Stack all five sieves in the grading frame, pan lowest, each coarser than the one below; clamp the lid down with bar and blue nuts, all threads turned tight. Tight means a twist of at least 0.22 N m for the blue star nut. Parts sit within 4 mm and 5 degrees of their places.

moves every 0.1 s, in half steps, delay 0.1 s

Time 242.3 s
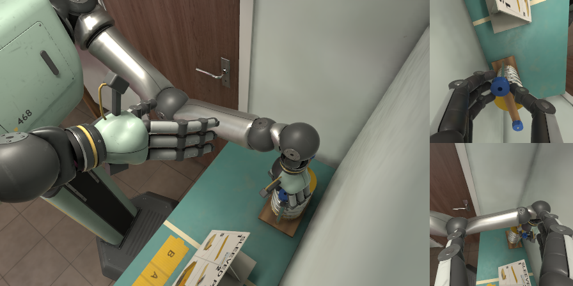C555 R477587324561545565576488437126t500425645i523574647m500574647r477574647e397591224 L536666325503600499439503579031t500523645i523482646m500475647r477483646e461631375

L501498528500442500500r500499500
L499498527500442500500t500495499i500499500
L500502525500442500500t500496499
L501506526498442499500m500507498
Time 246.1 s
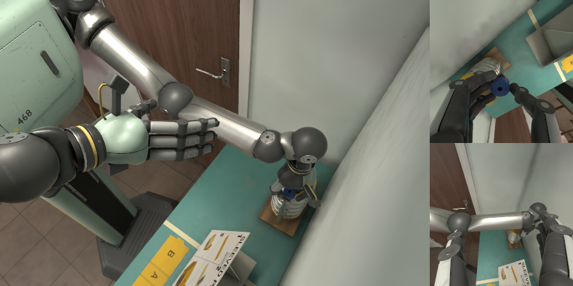C555 R477587324561545565576488437126t500425645i523574647m500574647r477574647e397591224 L541674328501600501403502477030t500522645i523483646m500474647r477484645e465626374

L495506504t500496499i500499500m500509498r500499500
L498508503500500500500m500509498r500499500
L498508503t500497499i500498500m500508498
L498508503m500509498
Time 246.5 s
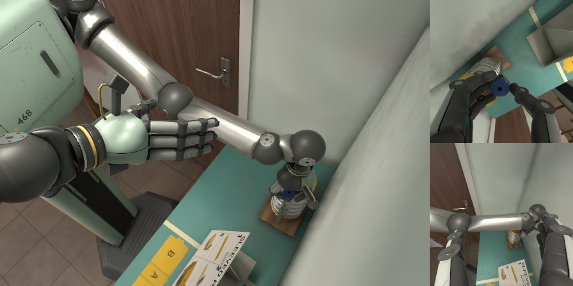C555 R477587324561545565576488437126t500425645i523574647m500574647r477574647e397591224 L541676328501600502403502477031t500523645i523482645m500474647r477484645e465626374

L498508503t500496499m500510497
L498506503t500494498i500501500
Lt500491498i500502500m500510498r500501500
Lt500490498r500502500
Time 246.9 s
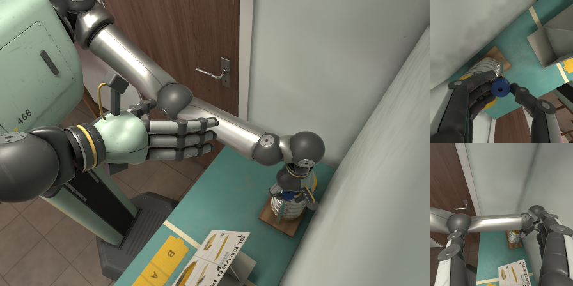C555 R477587324561545565576488437126t500425645i523574647m500574647r477574647e397591224 L541677328502600502403502477030t500523645i523482646m500475647r477484646e464626374

Li500502500m500511498
Lt500492498i500501500m500510498
Lt500494498i500499500m500509498r500500499
L498504503500502500500t500497499i500498500m500508498r500498500
L500502504497528501500i500497501m500507499
L500496504496562500500
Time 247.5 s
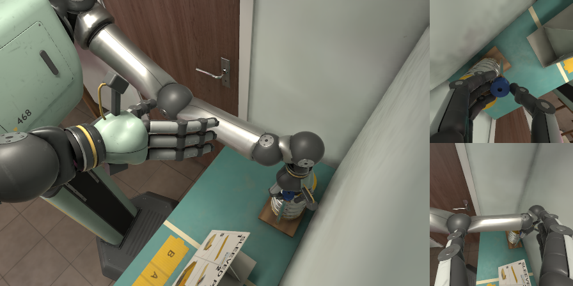C555 R477587324561545565576488437126t500425645i523574647m500574647r477574647e397591224 L541677328502600501402502480031t500523645i523482646m500475647r477484645e464626374

L499494506496590500500t500495499i500499500m500509498
L500496509498608499500t500493498i500501499r500501500
L500498509499618497500
L501498510499620497500i500501500
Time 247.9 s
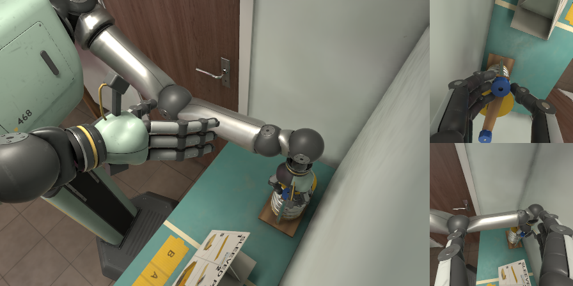C555 R477587324561545565576488437126t500425645i523574647m500574647r477574647e397591224 L541677328502600499412502548031t500524645i523482646m500476647r477483646e463630376

L503498511501622498500
L506498510501620498500
L507496508500618500500
L505496507500618500500t500495499m500508498
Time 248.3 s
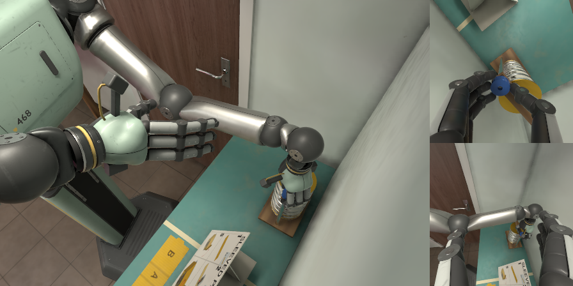C555 R477587324561545565576488437126t500425645i523574647m500574647r477574647e397591224 L542677329502600499483501599030t500523645i523482646m500475647r477484645e464630377

L506496506499622497500e521476503
L507496504499620497500t500497499i500499500r500499500e525472505
L507496504501620498500m500509498
L505496503501622498500m500509498
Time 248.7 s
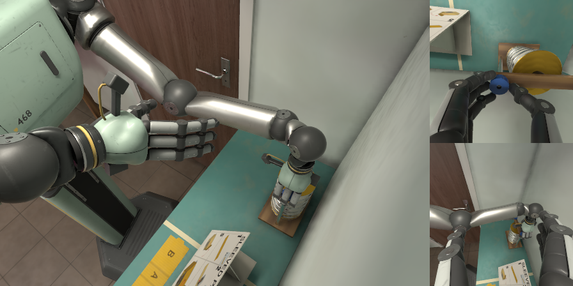C555 R477587324561545565576488437126t500425645i523574647m500574647r477574647e397591224 L543677329502600498567500574031t500522645i523481646m500473647r477484645e467626378

L505496503501618498500
L503496504501620498500t500497499i500503499m500511497
L503496504499620497500t500494498m500511498r500501500
L503496504499618497500t500495499m500510499
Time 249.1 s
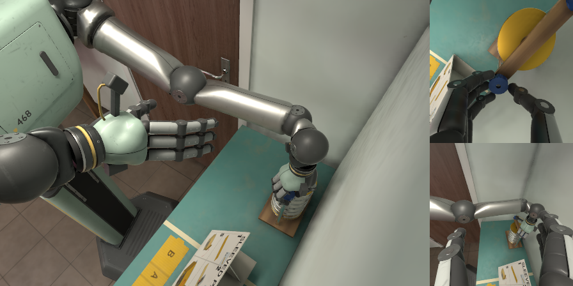C555 R477587324561545565576488437126t500425645i523574647m500574647r477574647e397591224 L543677328502600499600498494031t500520644i523480646m500472647r477483646e474616379

L502496505501606498500t500498500i500501500m500504500
L502496508501592498500t500501500i500499500m500501500r500499500
L502498508501556498500t500502500m500500499
L501498507501524498500t500502500i500498500m500500499r500498500
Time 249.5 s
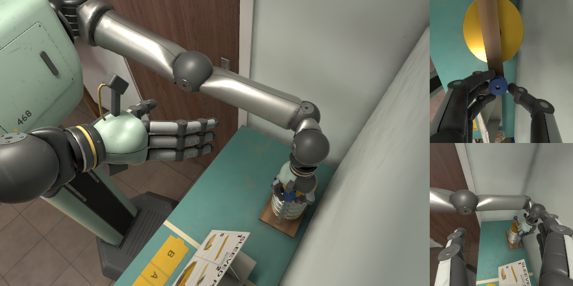C555 R477587324561545565576488437126t500425645i523574647m500574647r477574647e397591224 L544677327501600499571498429033t500520644i523480646m500469648r477484645e479606379

Lt500502500i500498500r500497500
L499496506t500503500i500497500m500499500r500496500
Lt500507500i500494500m500497499r500491500
Lr500488501
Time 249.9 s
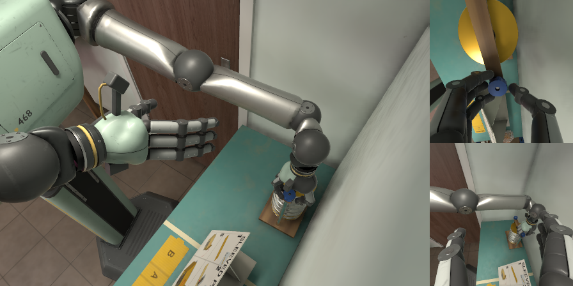C555 R477587324561545565576488437126t500425645i523574647m500574647r477574647e397591224 L544677327502600499567498426037t500523644i523477646m500468648r477481645e479605379

Lt500505500m500499499r500488501
L494496506498498499500m500501499r500494501e498506499
L488496509498480499500m500503500r500499501e495520504
L480496512500456500500t500501500m500504500r500502500e490532506
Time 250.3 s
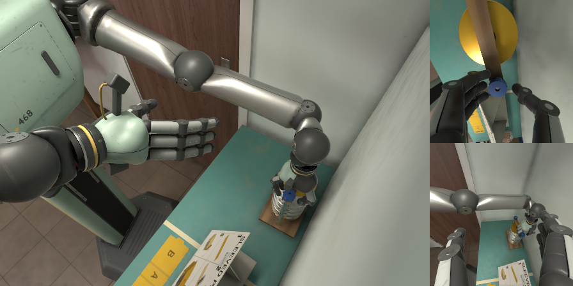C555 R477587324561545565576488437126t500425645i523574647m500574647r477574647e397591224 L544676328502600498569497428044t500528644i523473646m500467646r477470646e479605379

L482496511499428502500m500504500r500502500e486534501
L490498506499402502500m500503500e481536496
L495498504499388502500m500502500e479536493
L495498504499386502500
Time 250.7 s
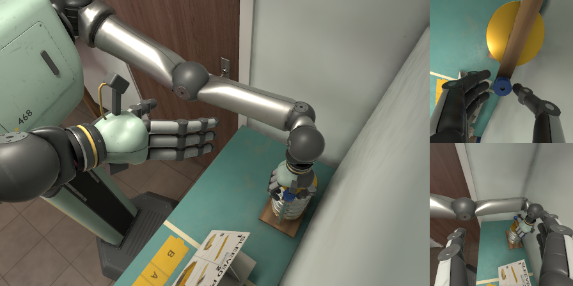C555 R477587324561545565576488437126t500425645i523574647m500574647r477574647e397591224 L542676329503600499598497480041t500529644i523473646m500471647r477472646e476613379

L496498503499388502500m500501500
L496498503499386502500
L496498503499386502500
L496498503499388502500
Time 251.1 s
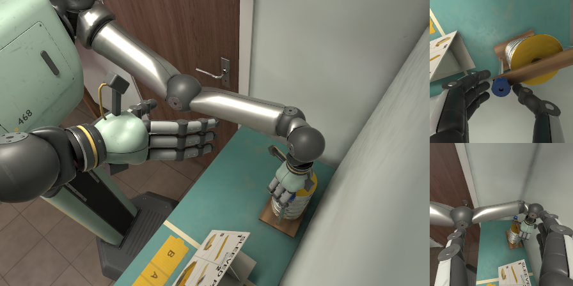C555 R477587324561545565576488437126t500425645i523574647m500574647r477574647e397591224 L542676329502600499579499561040t500529644i523473646m500472647r477472646e470622378

L498498503500388500500
L498500503500386500500
L498498503497388501500
L498498503497388501500
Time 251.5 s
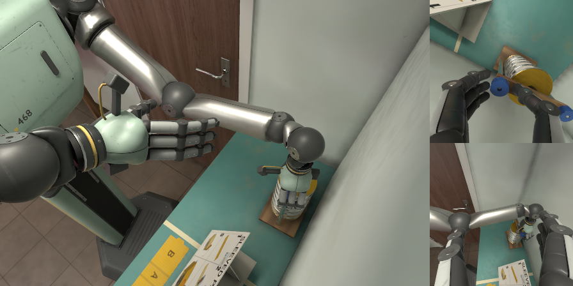C555 R477587324561545565576488437126t500425645i523574647m500574647r477574647e397591224 L542676329502600499506501600040t500529644i523473646m500472647r477472646e466627377

L498498503500388500500
L500498504500388500500
L500498504499388502500m500501500
L497498505499386502500
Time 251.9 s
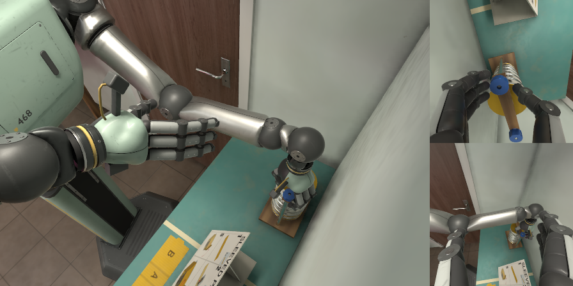C555 R477587324561545565576488437126t500425645i523574647m500574647r477574647e397591224 L542676329502600499429502570041t500529644i523473646m500471647r477472646e463630377

L498498503498386499500t500496500i500504500m500500499r500504500
L498500503498390499500m500500499r500505500
L498500503499408502500t500496500m500499500
L498498503499432502500t500499500i500499500m500500501r500501500
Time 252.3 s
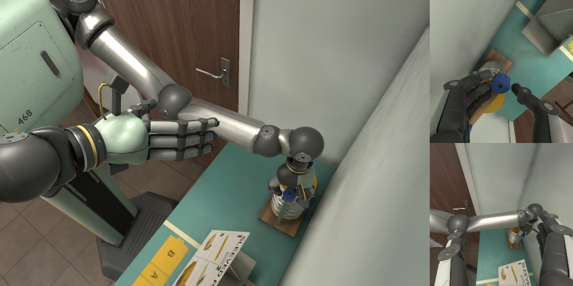C555 R477587324561545565576488437126t500425645i523574647m500574647r477574647e397591224 L542676329502600499400502495037t500527644i523476646m500472646r477475646e463630376

L498498503500484500500t500492498i500504500m500505500r500504499
L496500503501538498500t500482494i500509498m500511498r500509498
L498498503501580498500t500473489i500514496m500516496r500514496
L500496504501606498500t500478491i500510497m500512497r500510497
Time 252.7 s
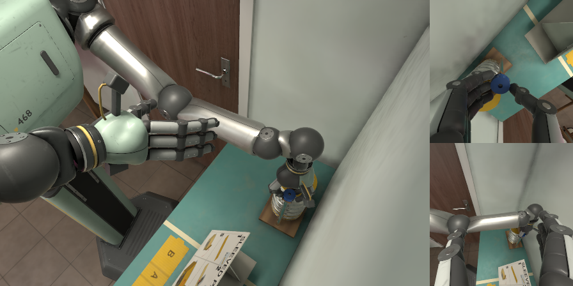C555 R477587324561545565576488437126t500425645i523574647m500574647r477574647e397591224 L541677329502600499400502495029t500521643i523481645m500474646r477481645e463629376

L501496503501620498500t500484494i500507498r500505499
L500496500501620498500t500491497i500504499m500510498r500498501
L498496499500620500500t500496499i500502500m500508499r500494502
L496498500500622500500t500498500i500501500m500506499r500494502
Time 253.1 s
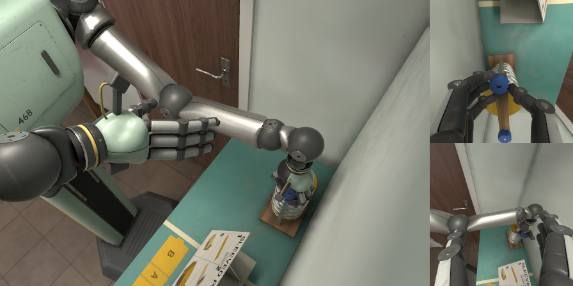C555 R477587324561545565576488437126t500425645i523574647m500574647r477574647e397591224 L542677330503600499432502573029t500520643i523481645m500473647r477487644e463630377

L493498501501622498500t500499500i500500501m500506499r500495502
L491498500501620498500t500500501i500499500m500505499r500496501
L491498500503622499500t500501500r500497501
L492500502503622499500i500499500m500504499
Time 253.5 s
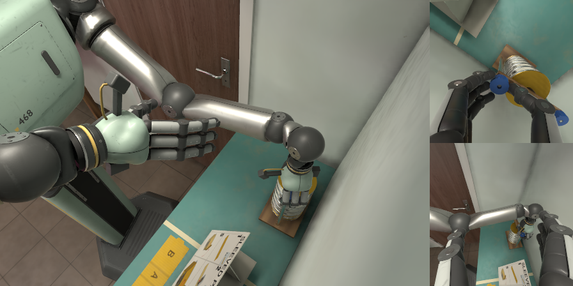C555 R477587324561545565576488437126t500425645i523574647m500574647r477574647e397591224 L542676329503600499515501599032t500522645i523480646m500473647r477481646e465628377

L495498504500620500500r500498501
L498498503500618500500t500498499r500499500e528464504
L499498502501618498500t500495499i500501500m500503500r500501500
L498498499501618498500t500493498m500503499r500502499
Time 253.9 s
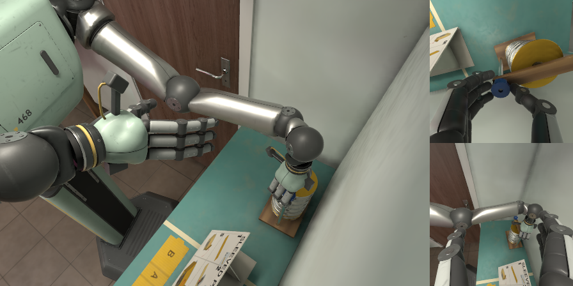C555 R477587324561545565576488437126t500425645i523574647m500574647r477574647e397591224 L542677330503600499587498549031t500524645i523480646m500475646r477479646e469623378

L494498499503620499500t500492498i500502500
L493498501503616499500t500494499m500502500
L491496500500602500500t500497499i500500499m500501500r500500501
L490496501500582500500t500500499i500499500m500499500r500499501
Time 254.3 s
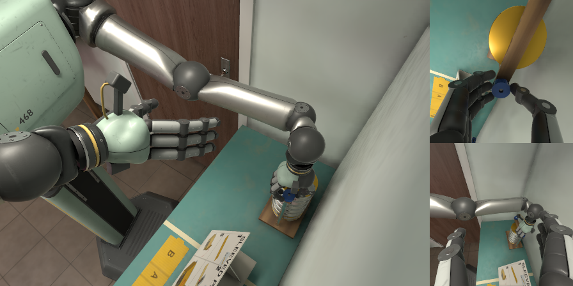C555 R477587324561545565576488437126t500425645i523574647m500574647r477574647e397591224 L543677329503600499593497465031t500524645i523481646m500476646r477481646e476613380

L490498501500548500500t500500499i500498500r500498500
L492498502500518500500t500500499i500497501m500498500r500498500
Lt500499500m500498500r500497500
Lt500500499i500496500m500497500r500497500
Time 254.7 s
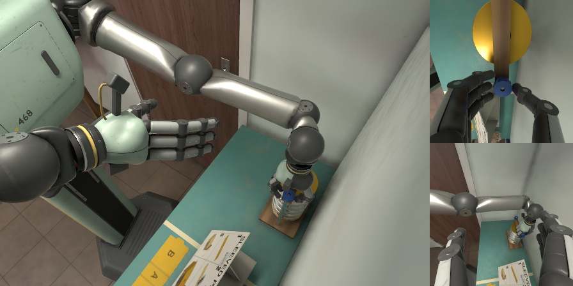C555 R477587324561545565576488437126t500425645i523574647m500574647r477574647e397591224 L542677329503600499578497438035t500528645i523479646m500475646r477479646e478609380

Lt500501500i500496500m500496500r500496500
L495498504500496500500m500498500
L495496502500474500500t500501500e495510497
L493496501499446502500m500501500
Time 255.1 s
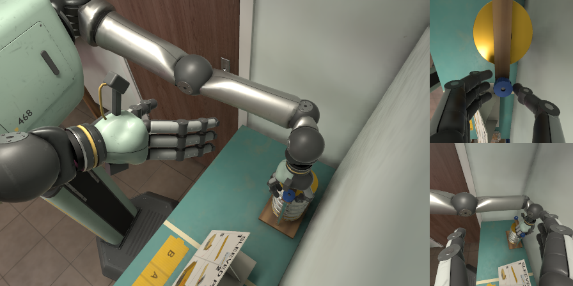C555 R477587324561545565576488437126t500425645i523574647m500574647r477574647e397591224 L542677329502600499580497440040t500529645i523475646m500472646r477475646e478609380

L493498501499418502500
L496498503499394502500e481534494
L496498503499384502500t500499500
L496498503499382502500i500498500r500498500
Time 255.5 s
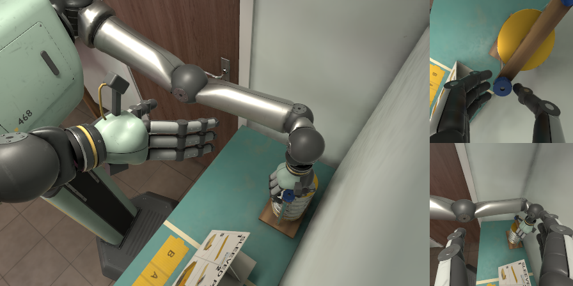C555 R477587324561545565576488437126t500425645i523574647m500574647r477574647e397591224 L542677329502600499600498503040t500530645i523475646m500473646r477475646e475615379

L498498503500382500500r500497500
L497498505500380500500i500498500
L496498503500380500500i500498500m500499500
L498498503499380502500
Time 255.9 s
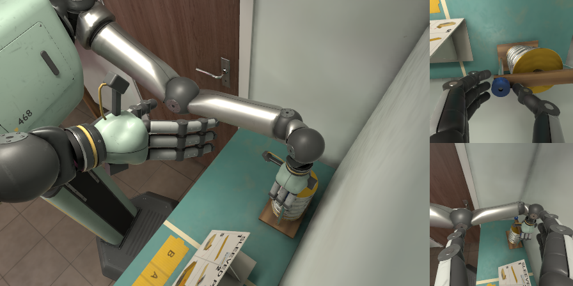C555 R477587324561545565576488437126t500425645i523574647m500574647r477574647e397591224 L541676329502600499560500580039t500529645i523473646m500473646r477472646e469624377

L498498503499382502500
L498498503500382500500
L498498503500380500500
L498498503498380499500
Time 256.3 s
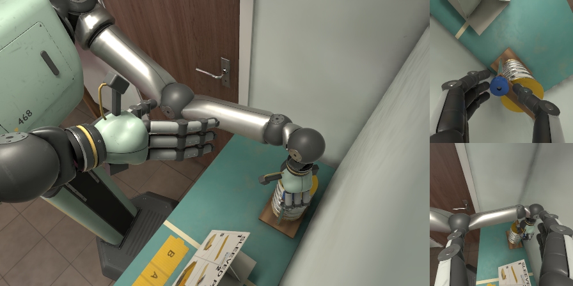C555 R477587324561545565576488437126t500425645i523574647m500574647r477574647e397591224 L541676329501600499474501597040t500529645i523472646m500471646r477472646e465628377

L498500503500382500500m500501500
L500498504500380500500t500499500
L500498504500382500500t500495500i500504500m500500501r500504500
L497500505498382499500m500499500
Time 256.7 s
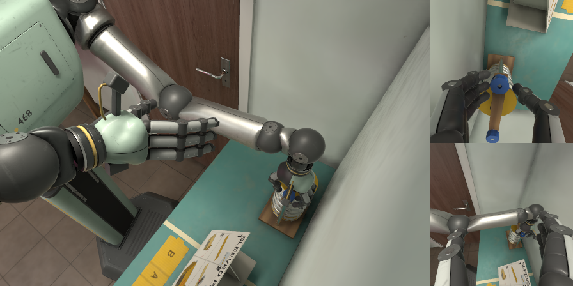C555 R477587324561545565576488437126t500425645i523574647m500574647r477574647e397591224 L541676329502600499409502540040t500529645i523472646m500472646r477472646e463630376

L496500503498398499500t500495500i500504500r500504500
L498498503500422500500t500498499i500500501m500502499r500500501
L498496503500476500500t500491497i500504499m500507499r500504499
L498498503500532500500t500482494i500509498m500512498r500509498
